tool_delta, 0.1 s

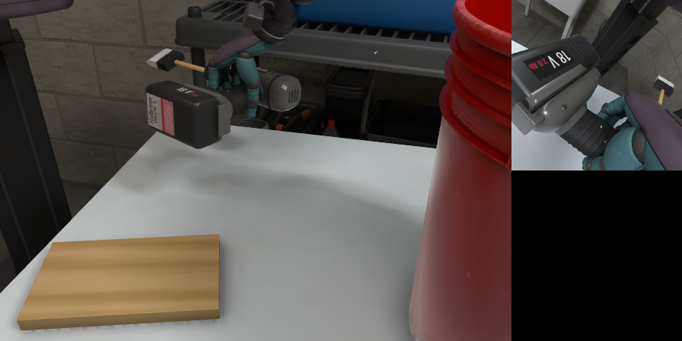R -37 323 706, 3 100 -6, -89 5 45, 24, tips 11 21 126, 23 60 123, 6 60 121, -16 65 121, -36 70 111. Camera 458, -1 53 85, 100 1 0

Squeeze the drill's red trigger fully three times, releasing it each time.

R500500495499499500485t489534490i499491497m500492495r504484494l506486498
